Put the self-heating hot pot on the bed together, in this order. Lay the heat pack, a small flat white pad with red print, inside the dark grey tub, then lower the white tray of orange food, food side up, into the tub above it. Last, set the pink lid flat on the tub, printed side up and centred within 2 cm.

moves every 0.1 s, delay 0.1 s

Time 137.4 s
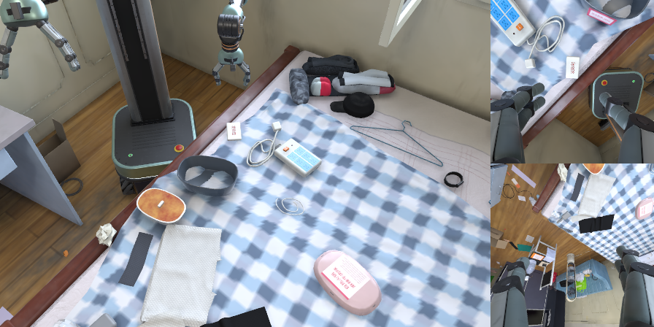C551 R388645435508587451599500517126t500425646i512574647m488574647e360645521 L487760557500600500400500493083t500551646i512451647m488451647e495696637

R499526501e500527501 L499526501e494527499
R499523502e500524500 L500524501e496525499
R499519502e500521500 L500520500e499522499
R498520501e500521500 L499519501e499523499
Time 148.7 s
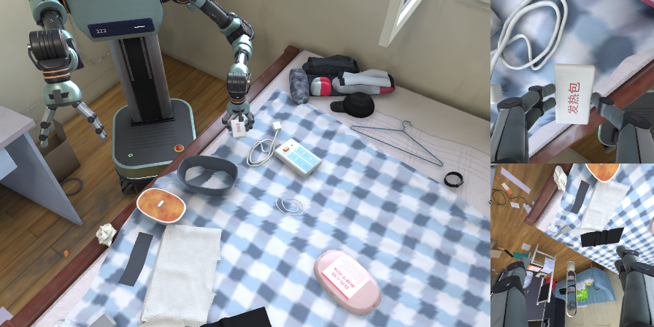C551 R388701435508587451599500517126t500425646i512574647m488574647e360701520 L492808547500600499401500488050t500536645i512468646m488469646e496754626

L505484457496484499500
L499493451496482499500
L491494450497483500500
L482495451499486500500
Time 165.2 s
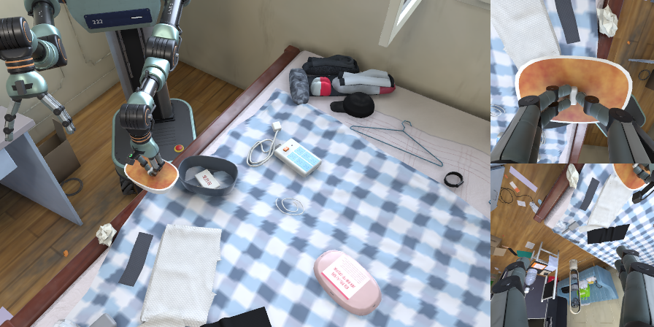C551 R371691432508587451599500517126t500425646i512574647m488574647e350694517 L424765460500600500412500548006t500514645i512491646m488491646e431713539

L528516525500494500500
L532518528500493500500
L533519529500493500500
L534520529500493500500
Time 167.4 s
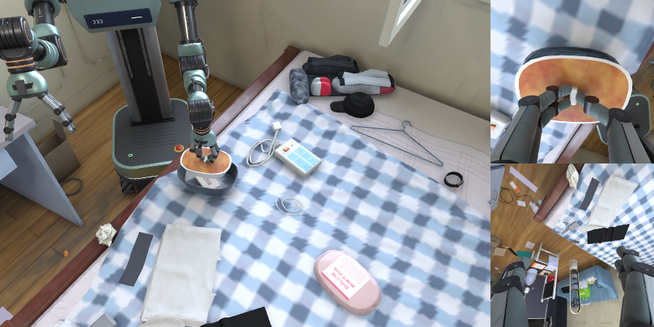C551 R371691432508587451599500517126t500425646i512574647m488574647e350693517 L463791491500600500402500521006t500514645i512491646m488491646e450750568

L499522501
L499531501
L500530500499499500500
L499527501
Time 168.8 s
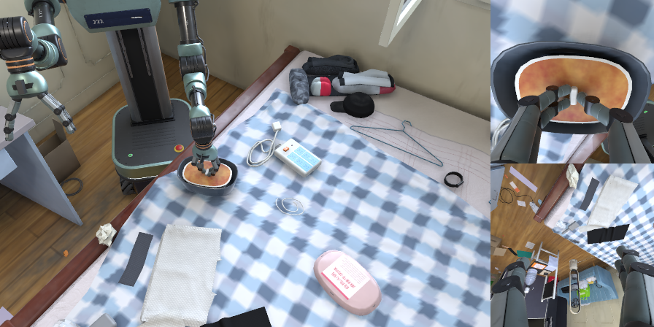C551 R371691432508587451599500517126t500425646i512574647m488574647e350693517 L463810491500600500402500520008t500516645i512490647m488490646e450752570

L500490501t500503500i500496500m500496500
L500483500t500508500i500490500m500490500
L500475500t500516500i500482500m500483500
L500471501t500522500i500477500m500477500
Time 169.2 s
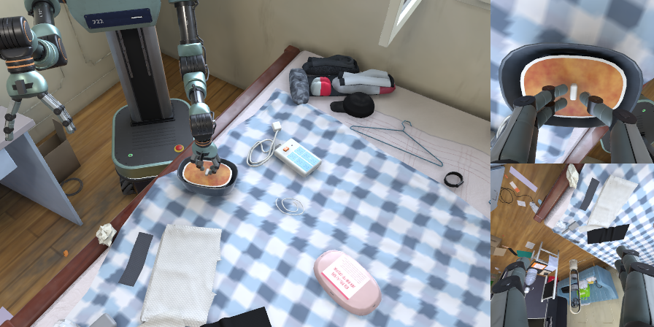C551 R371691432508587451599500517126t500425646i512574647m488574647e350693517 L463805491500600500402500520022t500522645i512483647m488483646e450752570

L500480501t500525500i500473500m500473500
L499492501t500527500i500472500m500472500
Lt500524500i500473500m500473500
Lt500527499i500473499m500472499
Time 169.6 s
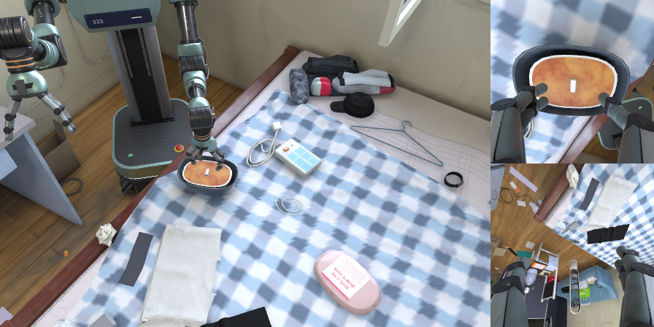C551 R371691432508587451599500517126t500425646i512574647m488574647e350693517 L463799491500600500402500520084t500553646i512451647m488451647e450751569

Li500480499m500480499
Lt500510499m500488499
Lt500503500
Li500499500
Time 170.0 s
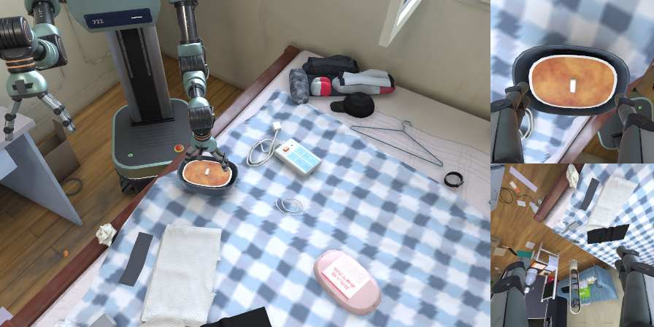C551 R371691432508587451599500517126t500425646i512574647m488574647e350693517 L463799491500600500402500520126t500575645i512427646m488426646e450751569

hold
L501498501
L508493500499498499500
L518486499498495498500
L528477499497492497500
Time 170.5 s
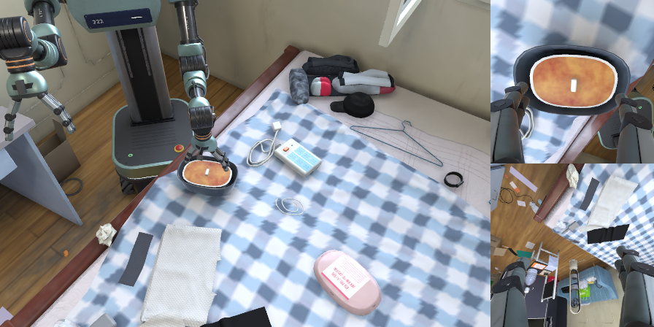C551 R371691432508587451599500517126t500425646i512574647m488574647e350693517 L464798491500600500402500519126t500575645i512426646m488426646e451751569

L536471499496489497500
L541468498495488497500
L544467498494487497500
L543467498494488497500
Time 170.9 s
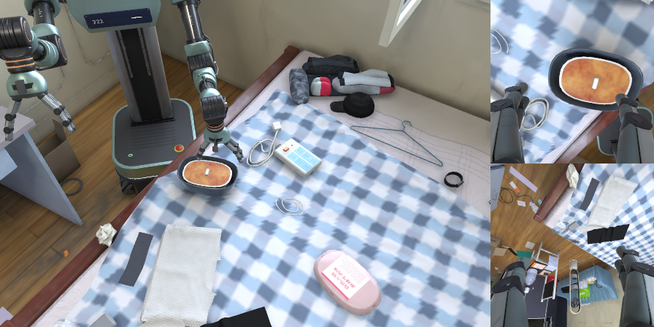C551 R371691432508587451599500517126t500425646i512574647m488574647e350693517 L478787490505600495400505505126t500575646i512426646m488426646e460749569

L543467499495488497500
L544465498494488497500
L543466498494487497500
L545465498493487497500
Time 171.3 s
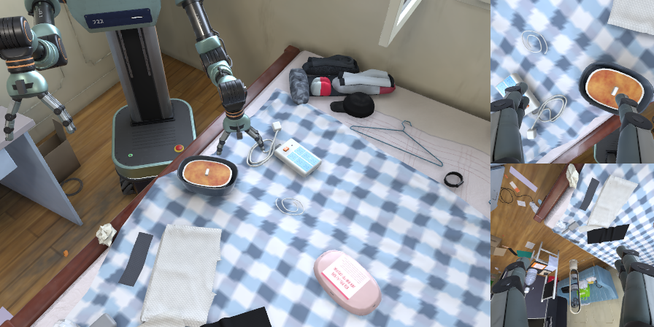C551 R371691432508587451599500517126t500425646i512574647m488574647e350693517 L497774489510599488401508487126t500575646i512426646m488426646e473744568

L543467498494488497500
L544466498493488498500
L543466498493488498500
L543466498493488498500
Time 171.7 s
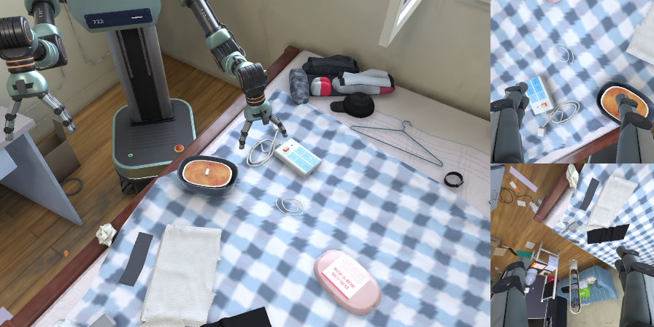C551 R371691432508587451599500517126t500425646i512574647m488574647e350693517 L516760487516597481406509468126t500575646i512426646m488426646e485736567

L543466498493488498500
L543466498492488499500
L543466499492488499500
L543466499492488499500
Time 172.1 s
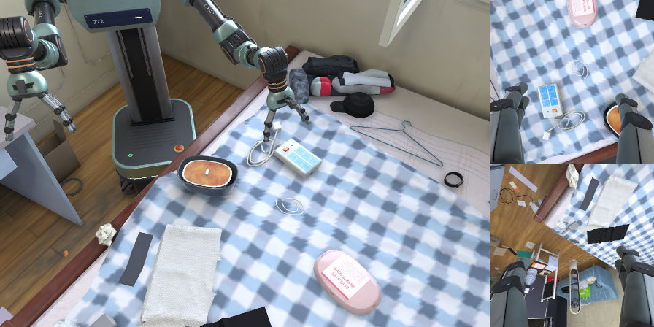C551 R372691432508587451599500517126t500425646i512574647m488574647e350693517 L534746485522594475413507451126t500575646i512426646m488426646e494726566

L540468499492489499500
L534472499493491498500
L527477499494493499500
L515486499497496499500
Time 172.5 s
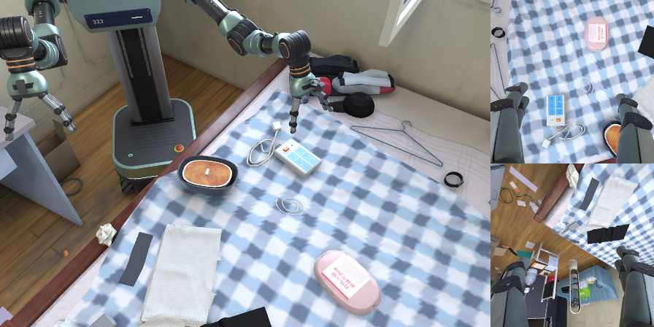C551 R372690432508587451599500517126t500425646i512574647m488574647e350693517 L552734484527591468422501438126t500575646i512426646m488426646e499715564

L505493500499498499500
hold
hold
hold
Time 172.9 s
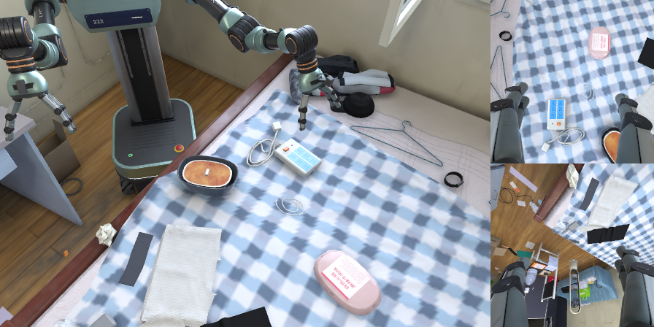C551 R372691432508587451599500517126t500425646i512574647m488574647e350693517 L556730483529590467424500435126t500575646i512426646m488426646e500712563

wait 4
L498499501
R498502501 L498501502
R498506501e500507500 L498506501e499507499
R499511501e500512500 L499510501e499512498
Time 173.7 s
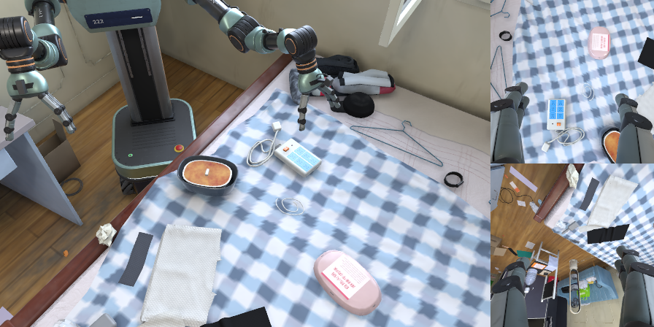C551 R372691432508587451599500517126t500425646i512574647m488574647e350694517 L555731483529590467424500435126t500575646i512426646m488426646e500712564

R499515501e500516500 L499514501e499516498
R499519501e500519500 L499517501e499518498
R499522501e500523500 L499521501e499521499
R499526501e500526500 L499525501e499524500
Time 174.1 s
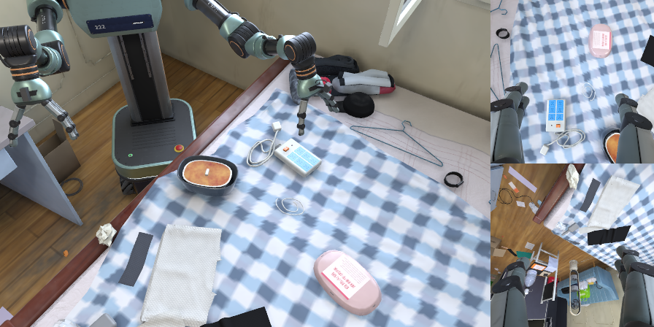C551 R371697432508587451599500517126t500425646i512574647m488574647e350700517 L556737483529590467424500435126t500575646i512426646m488426646e500719564

R499528501e500527501 L499528501e499525500
R499525501e500525500 L499524501e499523500
R499520501e500521500 L499520501e499521499
R498518501e500520500 L498518501e499520498
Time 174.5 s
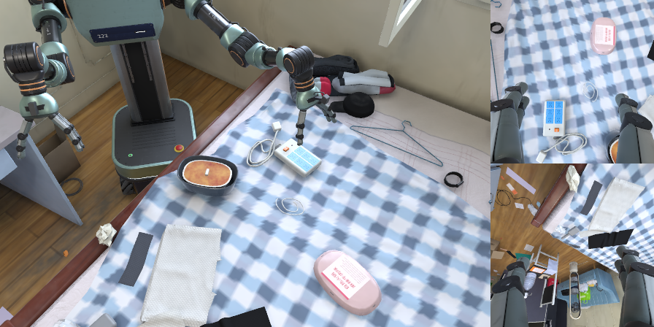C551 R372709432508587451599500517126t500425646i512574647m488574647e350711517 L556749483529590467424500435126t500575646i512426646m488426646e500729564

R498520501e500521500 L498520501e499521499
R499520501e500520500 L499519501e499520498
R499521501e500521500 L499520501e499520498
R499520501e500521500 L499519501e499520498
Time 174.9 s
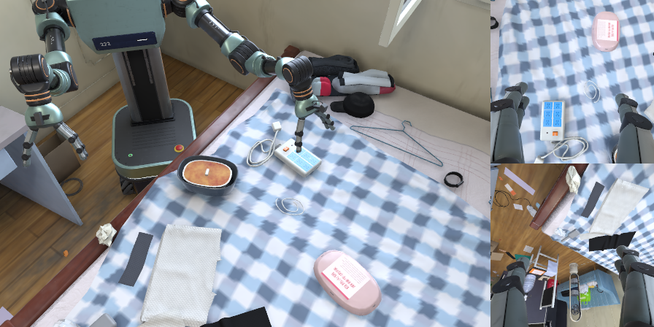C551 R371717432508587451599500517126t500425646i512574647m488574647e350720517 L555757483529590467424500435126t500575646i512426646m488426646e500738564

R499519501e500520500 L499518501e499520498
R499520501e500521500 L499519501e499521498
R499522501e500523500 L499522501e499523499
R499523501e500524500 L499523501e499523499
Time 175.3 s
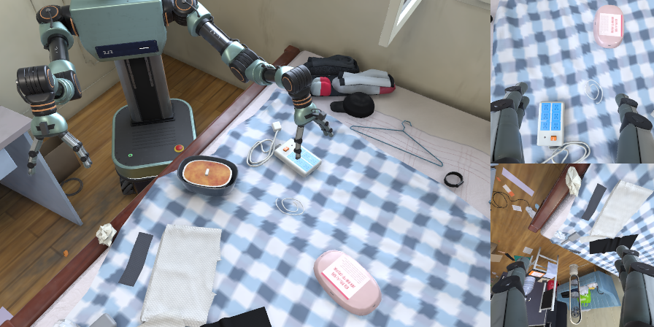C551 R371726432508587451599500517126t500425646i512574647m488574647e350729517 L555766483529590467424500435126t500575646i512426646m488426646e500747564

R499521501e500522500 L499521501e499522499
R498522501e500522500 L499521501e499522499
R499520501e500521500 L499519501e499520498
R499521501e500521500 L499520501e499521499
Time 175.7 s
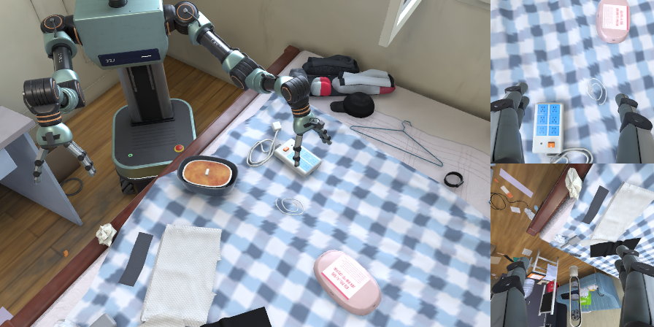C551 R371736432508587451599500517126t500425646i512574647m488574647e350739517 L555776483529590467424500435126t500575646i512426646m488426646e500756564

R499520501e500521500 L499520501e499521499
R499521501e500522500 L499520501e499521499
R499520501e500521500 L499519501e499520498
R499521501e500522500 L499520501e499521498
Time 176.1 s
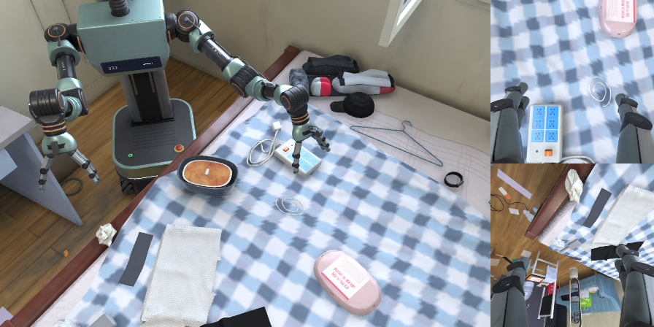C551 R372745432508587451599500517126t500425646i512574647m488574647e350748517 L555785483529590467424500435126t500575646i512426646m488426646e500765564

R499521501e500522500 L499521500e499522498
R499521501e500522500 L499521500e499522498
R499523501e499523500 L499522501e499523499
R499521500e499522500 L499520501e499521499
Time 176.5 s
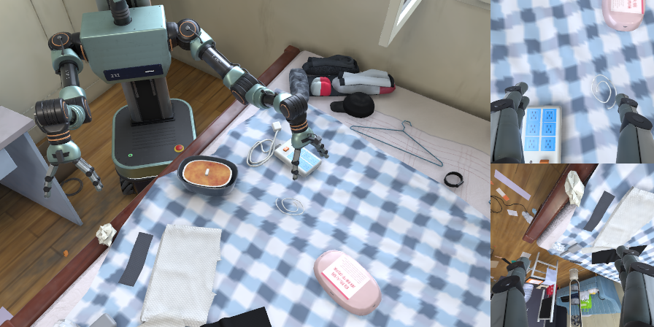C551 R371754432508587451599500517126t500425646i512574647m488574647e350757517 L555794483529590467424500435126t500575646i512426646m488426646e500775564

R499520501e499521500 L499519501e499521499
R499517501e499518499 L499516501e499519498
R499513501e499514499 L499512501e499516497
R499509501 L499508501e499511498
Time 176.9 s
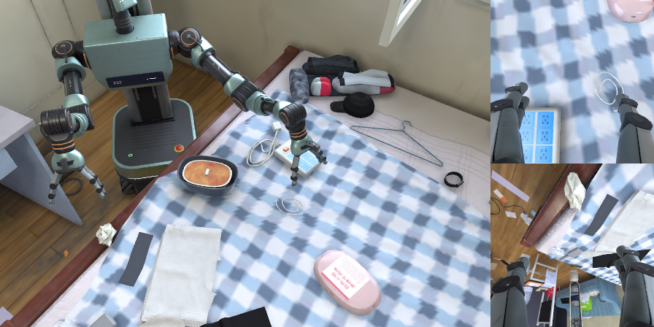C551 R372763432508587451599500517126t500425646i512574647m488574647e350766517 L555803483529590467424500435126t500575646i512426646m488426646e500784564

R499504501 L499504500e499505498
hold
hold
hold
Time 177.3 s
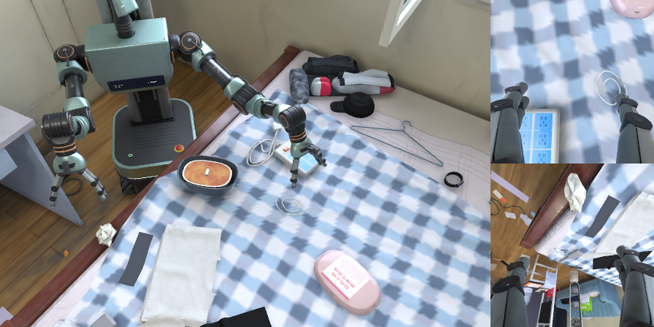C551 R371765432508587451599500517126t500425646i512574647m488574647e350768517 L555805483529590467424500435126t500575646i512426646m488426646e500787563

hold
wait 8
L506499508500498500500t500491500i500509500m500509500
L514499516500497500500t500488500i500512500m500513500
L522499524499495500500t500489500i500511500m500512500
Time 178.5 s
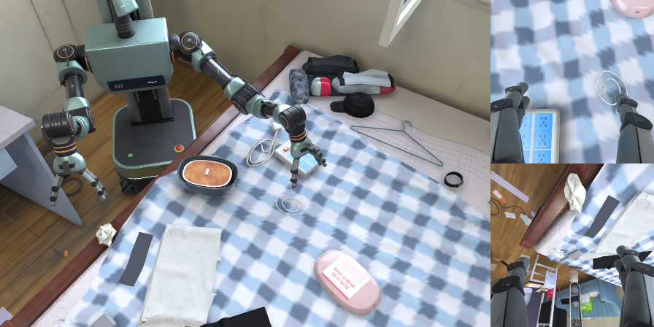C551 R371766432508587451599500517126t500425646i512574647m488574647e350768517 L556806484529590467425500434126t500573646i512429647m488429647e500787564

L527500529499494499500t500492500i500511500m500511500
L531500533500493499500t500493500i500511500m500512500
L532500535500492500500t500494500i500511500m500512500
L532500536499492500500t500494499i500511499m500512499
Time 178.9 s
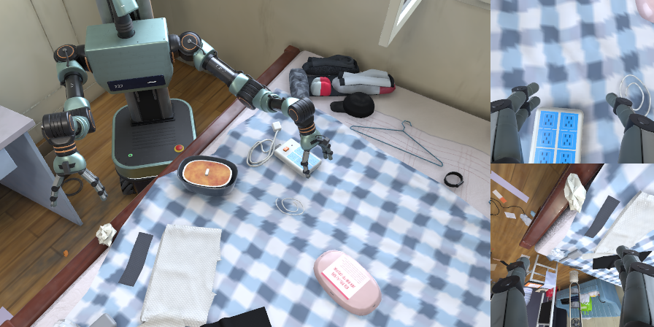C551 R372765432508587451599500517126t500425646i512574647m488574647e350768517 L567806495532590469431500428098t500560646i512444647m488445647e507787572

L532500536499493499500t500493500i500511496m500512494
L532500537500493499500t500492500i500512491m500512489
L531501537500492499500t500491500i500514485m500512486
L530503538499492499500t500491496i500511488m500510490
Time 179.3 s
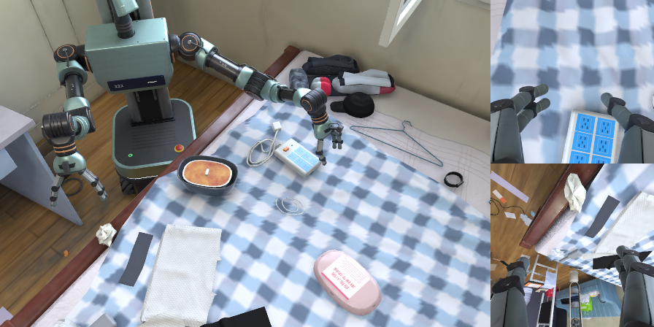C551 R372765432508587451599500517126t500425646i512574647m488574647e350768517 L582807510536589472439500421073t500551646i512460643m488462641e513785582

L529504538499493499500t500491492i500503493m500503494
L529505540499493499500t500491489i500503498m500503498
L527506539499493499500t500488487
L526506540500493498500t500490494i500502500m500501500
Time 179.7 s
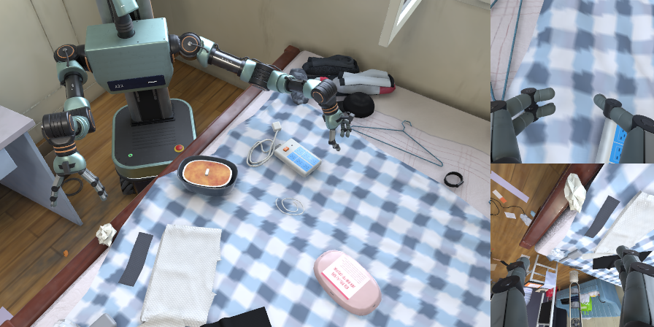C551 R372765432508587451599500517126t500425646i512574647m488574647e350768517 L595809526539589475448500415052t500539638i512469631m488470630e518782593

L525507540500493498500t500496502i500506499m500506499
L524508541499493498500t500504502i500501500m500501500
L523509541499493499500t500501497
L520508539499494499500t500498495
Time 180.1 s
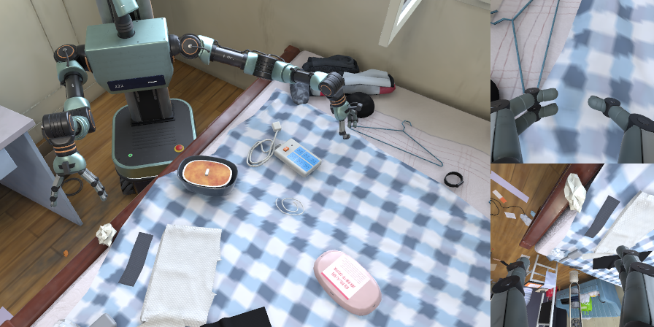C551 R372766432508587451599500517126t500425646i512574647m488574647e350768517 L606813542544587479457500410040t500532634i512474630m488474630e521778604

L517508534500495499500
L513506527500496499500t500498499i500503499m500503499
L509504520499496499500i500499500m500499500
L504501512i500499500
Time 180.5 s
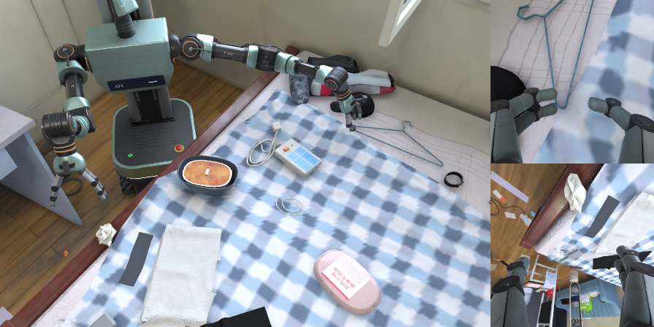C551 R371765432508587451599500517126t500425646i512574647m488574647e350768517 L614816556546587482464500407040t500530630i512473631m488473630e522774612

hold
hold
hold
L507507500504501495500t500502500i500498500m500498500
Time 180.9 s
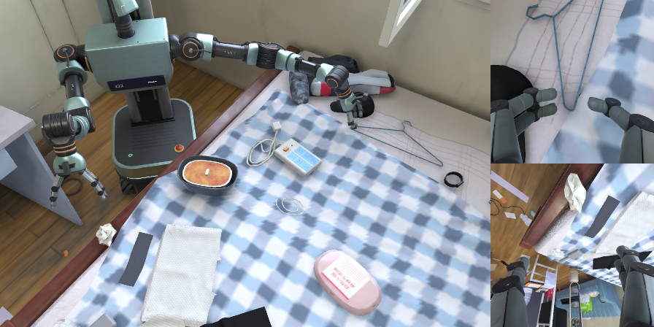C551 R371766432508587451599500517126t500425646i512574647m488574647e350768517 L616817559547586482466499406040t500529630i512472630m488472630e523773614

L515514499508502490500
R499500500 L515520498508502490500t500501500
L512520499506501491500
L506515500504500494500
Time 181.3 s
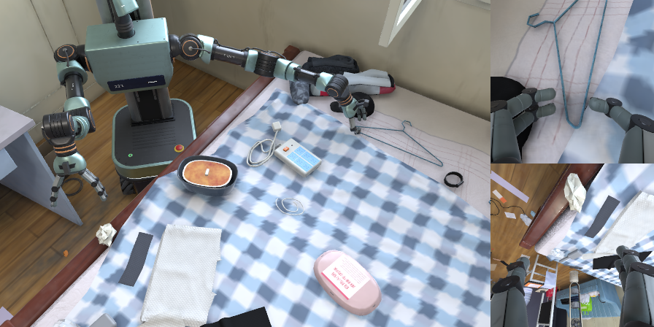C551 R372766432508587451599500517126t500425646i512574647m488574647e350768517 L622824558556582489464512407043t500531630i512470630m488470630e521779608

L501511500
L499514500
L498515500t500502501
L498515500
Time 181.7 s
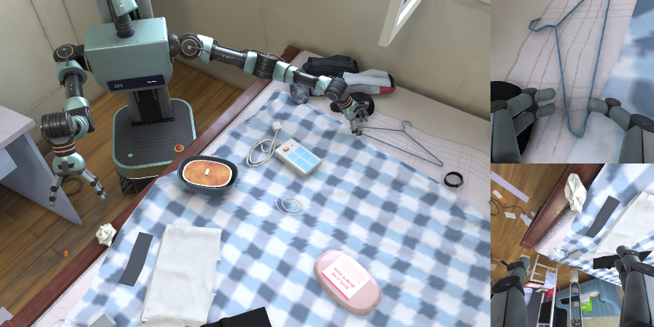C551 R371766432509587451599500517126t500425646i512574647m488574647e350768517 L623825558560580489465513407041t500529628i512470630m488470630e520781605

hold
Lt500503502
Lt500504502
hold
Lt500505502
L497513500
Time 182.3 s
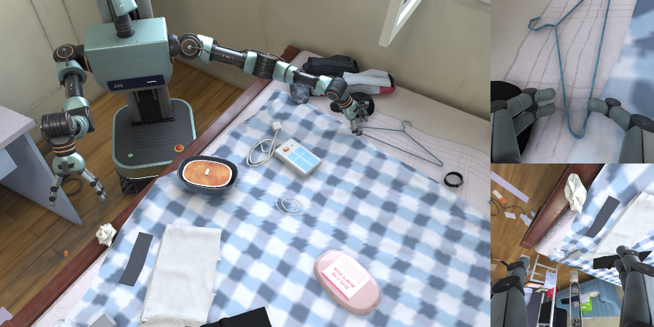C551 R371766432509587451599500517126t500425646i512574647m488574647e350768517 L623825559559580488465512407041t500529628i512470630m488470630e520781605

L497506500503500500500t500505503
L498498500502501499500t500505503
L500490498500502497500t500505502
L503483496499504495500
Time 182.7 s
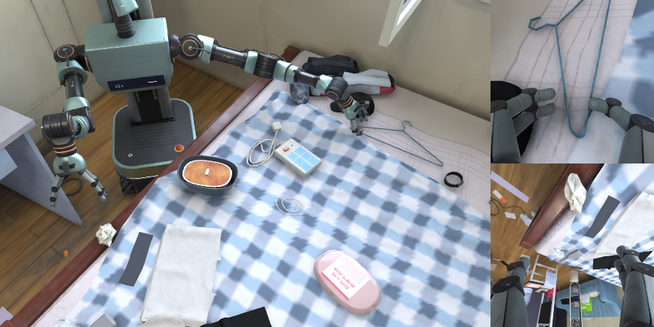C551 R372766432508587451599500517126t500425646i512574647m488574647e350768517 L624824559559580488464512407044t500531630i512470630m488470630e521780606

L506482495499506493500t500501500
L506488495499506493500t500498499
R499499501 L504495497500504495500t500497498
Lt500497499
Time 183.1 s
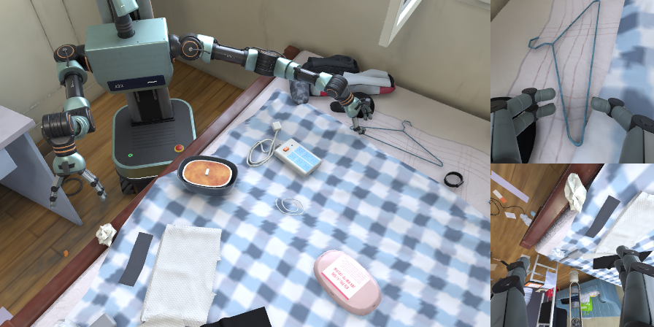C551 R371766432508587451599500517126t500425646i512574647m488574647e350768517 L626819556564574482458514410046t500533630i512470630m488470630e521779609

L499498500
hold
Lt500499502i500502501m500502501
Lt500497501
Lt500496501
L499499501t500496500i500502501m500502501
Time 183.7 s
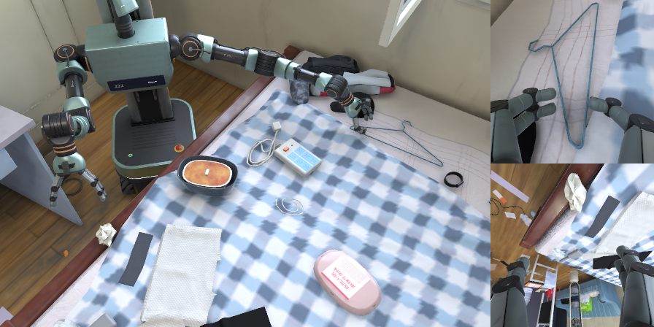C551 R371765432508587451599500517126t500425646i512574647m488574647e350768517 L626819556565574481458514410041t500530631i512471631m488471631e521779610

Lt500496500
Lt500496500i500502501m500502501
R500500501
Li500502501m500502501
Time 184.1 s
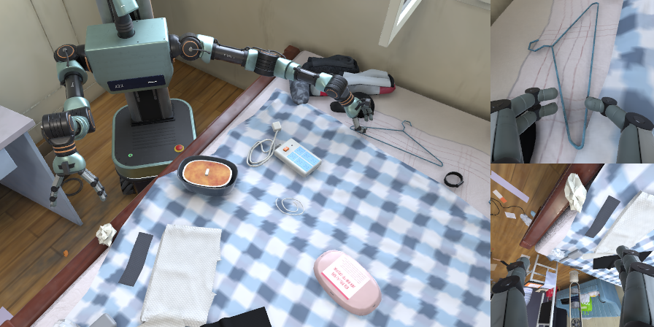C551 R371765432508587451599500517126t500425646i512574647m488574647e350768517 L627819556565574481458514410034t500525631i512473632m488473632e521779609

Lt500499501
Li500502501m500502501
hold
Lt500500501i500502501m500502501
hold
Lt500504497i500498497m500498497
Lt500511499i500489500m500489500
